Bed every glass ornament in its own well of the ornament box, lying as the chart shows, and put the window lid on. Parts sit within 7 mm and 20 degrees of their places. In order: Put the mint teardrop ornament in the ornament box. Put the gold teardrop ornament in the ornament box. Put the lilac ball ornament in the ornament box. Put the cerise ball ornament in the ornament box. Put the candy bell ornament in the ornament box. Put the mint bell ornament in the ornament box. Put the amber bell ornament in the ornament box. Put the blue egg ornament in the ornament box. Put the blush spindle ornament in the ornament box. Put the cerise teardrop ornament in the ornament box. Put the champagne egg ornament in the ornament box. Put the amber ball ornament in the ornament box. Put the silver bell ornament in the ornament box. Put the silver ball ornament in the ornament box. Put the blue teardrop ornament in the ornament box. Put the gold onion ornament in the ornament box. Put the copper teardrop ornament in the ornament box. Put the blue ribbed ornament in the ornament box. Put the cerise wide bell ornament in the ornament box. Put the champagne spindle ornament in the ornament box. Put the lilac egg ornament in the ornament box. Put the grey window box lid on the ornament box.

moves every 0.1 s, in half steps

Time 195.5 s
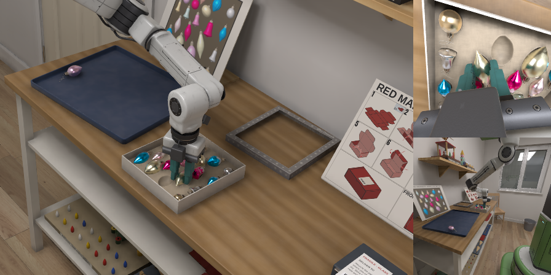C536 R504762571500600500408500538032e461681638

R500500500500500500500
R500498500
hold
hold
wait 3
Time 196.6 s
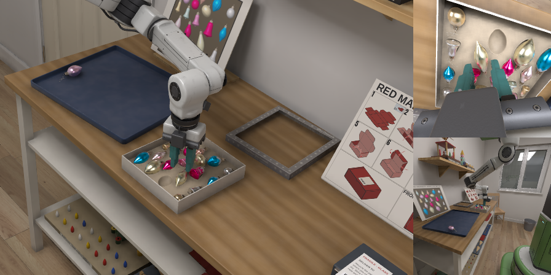C536 R503751572501600500406501534031e462676643

R442468568501452502500
R425484589500438500500
R417494598500430500500e383514578
R416498600501430502500
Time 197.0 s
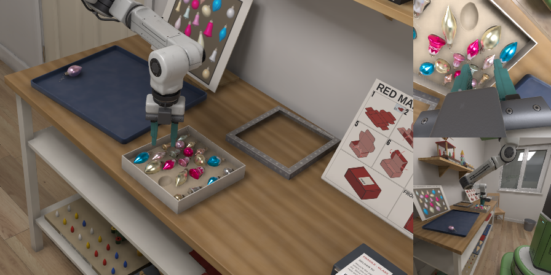C536 R489746589501600500400501494041e443678658

R418500600501430502500
R416500600501428502500
R416500600501428502500
R416500602501430502500
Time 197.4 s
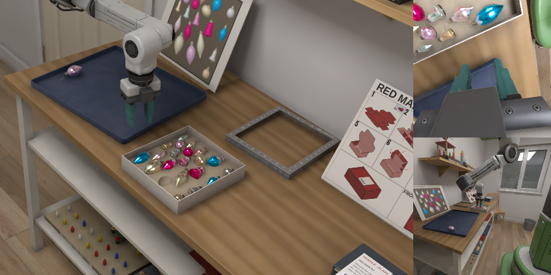C536 R472746611500600500417500445041e413679669

R418502602500430500500
R418502600500430500500
R416500600501430502500
R416498600501430502500
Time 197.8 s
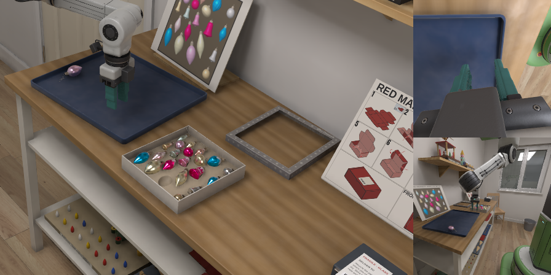C536 R455746632500600500455500411041e382675670

R416500600501430502500
R418500600500430500500
R418500600500430500500
R418500600500430500500
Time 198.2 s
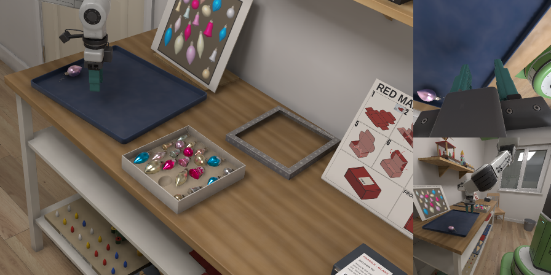C536 R438746653501600500504500400041e356671662

R418500600501430502500
R418500602501430502500
R418502600500430500500
R420510595502432499500
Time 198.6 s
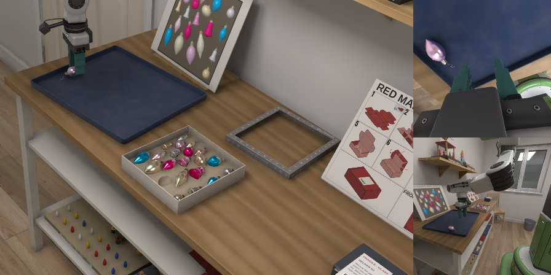C536 R420746674500600499553499415041e343669652

R435526578502444501500
R453540557501460502500
R475542530500480500500
R491532511
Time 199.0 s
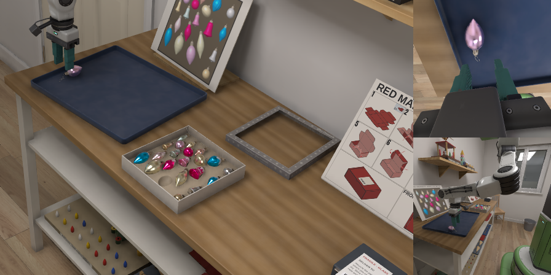C536 R410753687500600499577500436041e341673647

R500518500
hold
hold
hold
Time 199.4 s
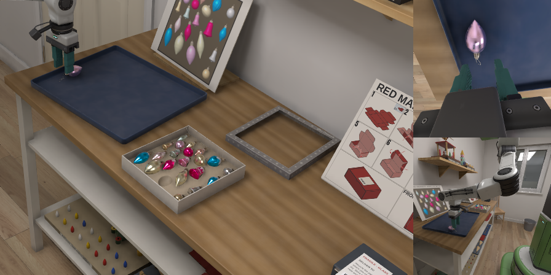C536 R410756687500600500577500436041e341674646

R509498510500504500500
R519498522500510500500
R529500536500518500500
R533500543500522500500
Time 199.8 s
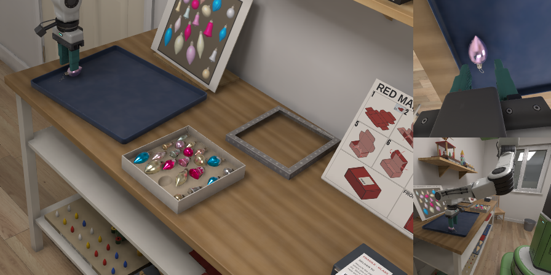C536 R414756693500600500570500429041e345673650

R527498536500518500500
R519498522502512499500
R507498510
R503500503
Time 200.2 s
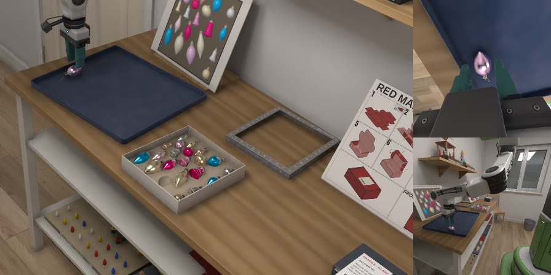C536 R417755697500600500565500424041e350673655

hold
hold
R498516501e505502503
R498534501500500500497
R500536500
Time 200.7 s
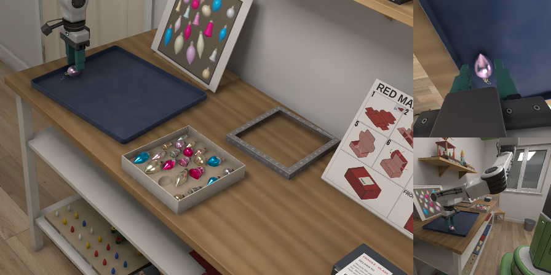C536 R417759697500600500565500424041e351674655

R500528500
R500514500
R500504500500500500497
hold
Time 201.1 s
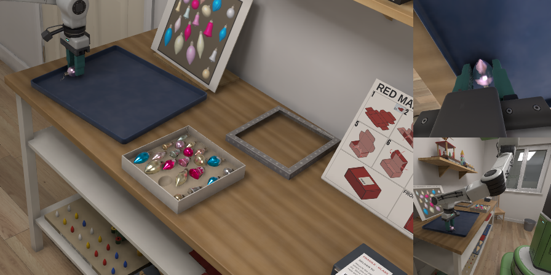C536 R417763697500600500565500424035e352675655

R500500500500500500497
hold
hold
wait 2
R500468500
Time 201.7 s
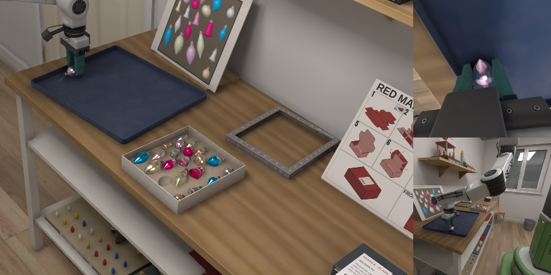C536 R417762697500600500565500424034e352675655

R501438498500502500500
R509426487500508500500
R518434468498520501500
R538452435498540501500e494472516
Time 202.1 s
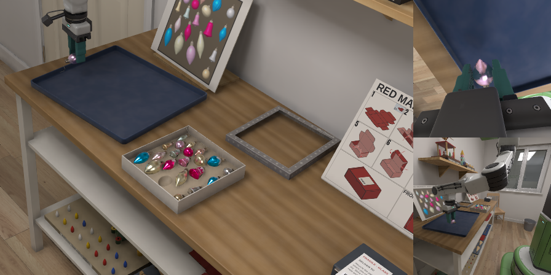C536 R420748693500600500557500418034e348670656

R553472408500556500500e508478521
R564490393500566500500
R567496390500570500500
R567500388500570500500
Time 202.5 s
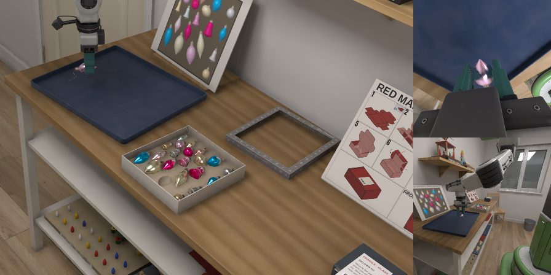C536 R433746670500600500512500401034e352667661

R567500388498568501500
R565500389498568501500
R565500389500568500500
R565500389500570500500
